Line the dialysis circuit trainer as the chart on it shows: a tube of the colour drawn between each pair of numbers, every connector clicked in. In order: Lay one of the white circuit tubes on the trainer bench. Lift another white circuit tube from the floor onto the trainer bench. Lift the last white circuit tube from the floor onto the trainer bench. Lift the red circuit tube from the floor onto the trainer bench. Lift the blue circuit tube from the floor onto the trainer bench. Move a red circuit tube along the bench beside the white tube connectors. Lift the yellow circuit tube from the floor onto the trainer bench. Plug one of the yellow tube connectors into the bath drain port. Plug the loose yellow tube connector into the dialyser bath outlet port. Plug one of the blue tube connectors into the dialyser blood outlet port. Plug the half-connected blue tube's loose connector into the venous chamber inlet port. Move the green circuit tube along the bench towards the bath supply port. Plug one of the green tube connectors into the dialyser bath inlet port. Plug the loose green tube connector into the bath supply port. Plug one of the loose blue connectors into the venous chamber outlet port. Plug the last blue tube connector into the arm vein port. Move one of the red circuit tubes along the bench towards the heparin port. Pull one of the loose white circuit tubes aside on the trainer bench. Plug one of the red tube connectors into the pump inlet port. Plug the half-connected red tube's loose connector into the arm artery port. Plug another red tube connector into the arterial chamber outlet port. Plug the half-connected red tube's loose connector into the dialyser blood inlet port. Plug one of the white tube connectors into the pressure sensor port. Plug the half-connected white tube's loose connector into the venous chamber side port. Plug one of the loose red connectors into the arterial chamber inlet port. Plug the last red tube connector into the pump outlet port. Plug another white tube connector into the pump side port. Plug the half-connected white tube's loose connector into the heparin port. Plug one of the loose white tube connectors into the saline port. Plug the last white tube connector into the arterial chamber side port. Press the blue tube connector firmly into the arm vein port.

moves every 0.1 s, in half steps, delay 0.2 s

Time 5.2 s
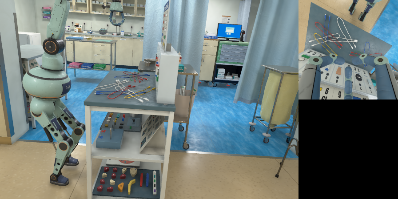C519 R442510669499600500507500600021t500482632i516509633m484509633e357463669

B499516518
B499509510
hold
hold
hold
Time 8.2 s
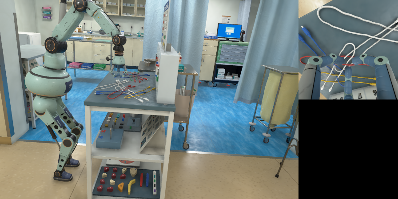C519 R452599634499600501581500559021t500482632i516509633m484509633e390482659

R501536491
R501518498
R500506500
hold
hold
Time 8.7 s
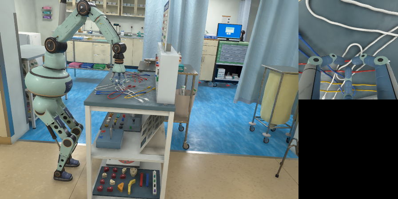C519 R453608632500600500582500557021t500482632i516509633m484509633e394486657

R496504502
R489512505
R487522505
R489530505
R492532504500498500500
R496532502
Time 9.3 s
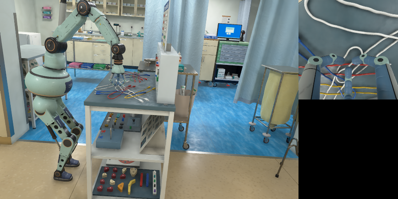C519 R451611632500600500582500557021t500482632i516509633m484509633e394487656

R497528500
R498522499500498500500
R500516500
R500514500
hold
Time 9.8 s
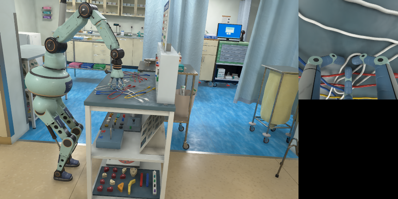C519 R450618633500600500581500558021t500482632i516509633m485509632e397490656

hold
Rm499500501
Rt500505501i496498501m503498501
hold
Rm504498500
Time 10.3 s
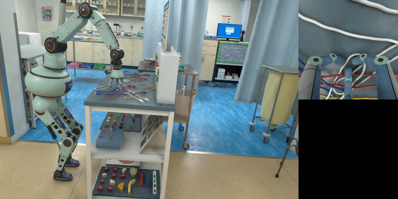C519 R450618633501600500581500558020t500482632i516509632m484509632e397490656

R497514500t500504500i496497500m500499500
R497514500t500504500i496497500
Rt500504500i496498500
Rt500504500i496498500m500500501
Rt500504500i496498500
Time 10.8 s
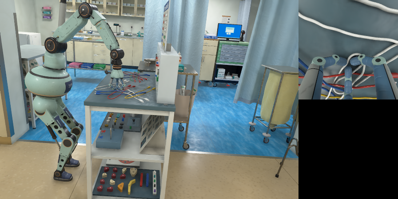C519 R450618633501600500581500558012t500488632i512507632m485509632e397490656

hold
Rt500504500i500500501
Rt500501499i497498499m503498499
Rt500504497i494496496m506496496
Rt500506496i491494494m509494494
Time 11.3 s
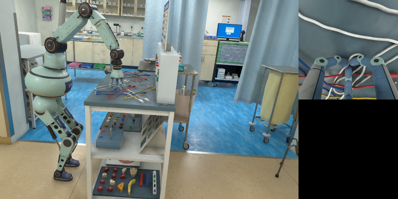C519 R450618633501600500581500558009t500492633i510506633m485509633e397490656

Rt500506496
hold
hold
hold
hold
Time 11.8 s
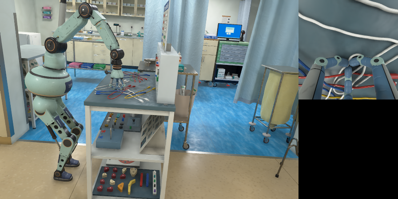C519 R450618633501600500581500558007t500493632i510506632m487508631e397490656

hold
hold
hold
hold
R497510500
R497506500m506496497
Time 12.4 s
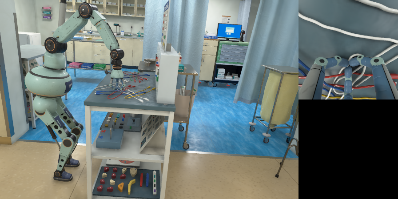C519 R450618633501600500581500558006t500493632i510506632m487507631e397490656

R497498500
R497490500
R497486500
Rm506497496
hold
hold
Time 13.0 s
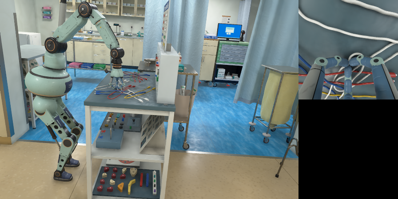C519 R450616633500600500581500558006t500493632i509506632m488506631e396489656

hold
R495492504
R486484510
R471480521500502500500
R458480532500504500500
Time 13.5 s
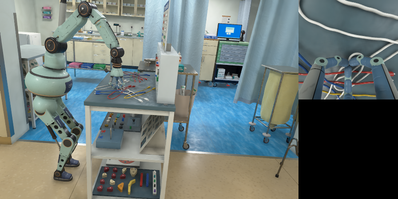C519 R448614634500600500581500558006t500493632i509506632m488506631e395487657

R448482546500506500500
R440484560500508500500
R437488571502510501500m506497496
R442490574502510501500
R446492579502510501500
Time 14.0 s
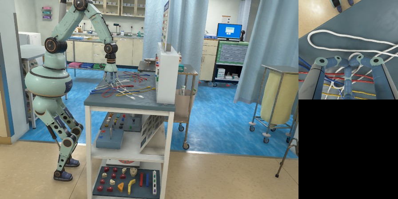C519 R434610647500600500585500553005t500493632i509506632m488506631e385477664

R451494583502512501500
R456496586502512501500
R462496588502512501500
R468496590502514501500
R470498591502514501500
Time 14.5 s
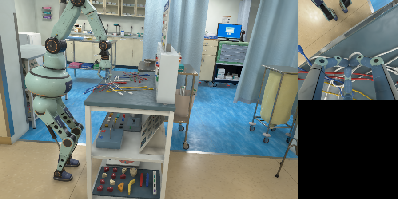C519 R421608670500600500590500543005t500493632i509506632m488506631e376471674

R474500592502514501500
R479498595502514501500
R483498596503514500500
R486500596503514500500
R489502598502514501500
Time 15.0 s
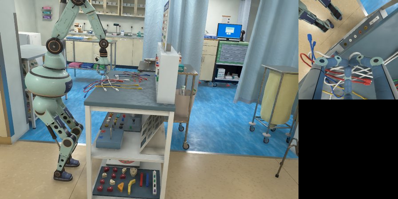C519 R414608695500600499595500531005t500493632i509506632m488506631e373469683

R494502599502514501500
R497502598503514500500
R499502595503514500500
R502504594502514501500
R503506596502514501500
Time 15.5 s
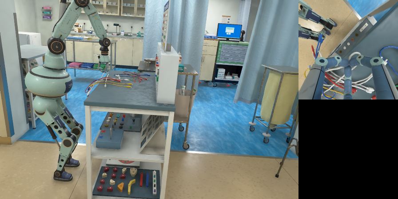C519 R412608721500600499598500518005t500493632i509506632m488506631e374472695

R507506598502512501500
R509504597503510500500
R513506595503510500500
R514508591502510501500
R515510586502508501500
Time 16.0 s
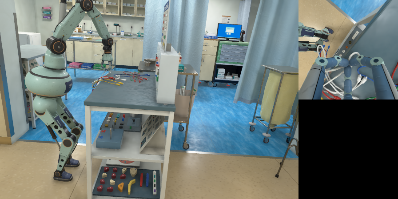C519 R414610747500600499600500507005t500493632i509506632m488506631e378478708

R515512582503508500500
R515514569501506498500
R511514554501504498500
R509516536
R506516519
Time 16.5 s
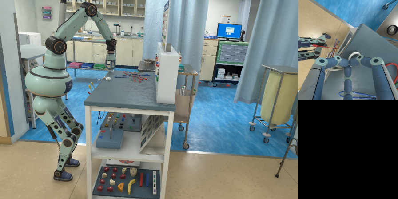C519 R418613767500600499600500500005t500493632i509506632m488506631e381487720

R503510510
hold
hold
hold
hold
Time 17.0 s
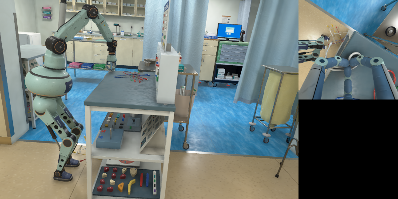C519 R419615770500600500600500500005t500493632i509506632m488506631e382489722

hold
Rt500494503i498498501m503499501
Ri505503503m495504503
Ri505503503
Rt500495501i505503503m495504503
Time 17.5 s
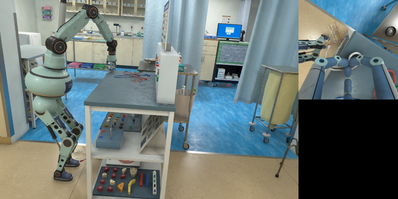C519 R419615770500600500600500500007t500489634i509505634m489505632e382489722

Rt500495501i506503503m495503503
Rt500495501i506503503m495503503
Rt500495501i506503503m495503503
Rt500495501i506503503m494503503
Ri506503503m495503503
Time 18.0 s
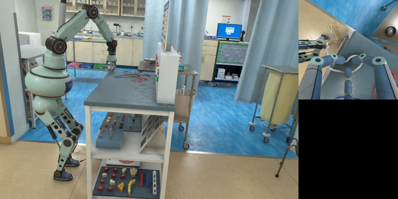C519 R419615770500600500600500500023t500482636i516510637m481511636e382489722

Rt500496500i506503502m495503502
Rt500496500i506503502m496502502
Rt500496500i506503502m496502502
Rt500496500i506503502
R500494500m497502502
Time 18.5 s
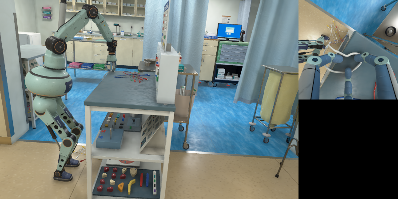C519 R419615770500600500600500500036t500476636i523514640m477513639e382489722

R500478500i504502502
R500460500t500500499i504502502m497502502
R500442500
R500434500t500499501i503501502m497502502
R500446500t500498502
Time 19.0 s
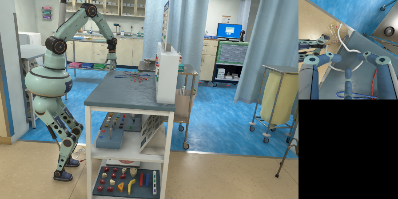C519 R419607770500600500600500500042t500473635i526516642m475515641e380485719

R500466500t500498503i503501501m497501501
Rt500497504i503502502m498501502
hold
R500500500t500497503m498501501
Rt500497503i502501501m498501501
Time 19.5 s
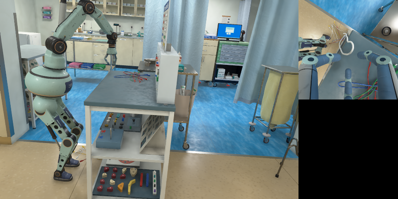C519 R419599770500600500600500500051t500470640i531518645m471517644e377481716

Rt500497503i502501501m498501501
Rt500497503
Rt500496503i502501501m498501501
Rt500496502m498501501
Rt500496502m498501501
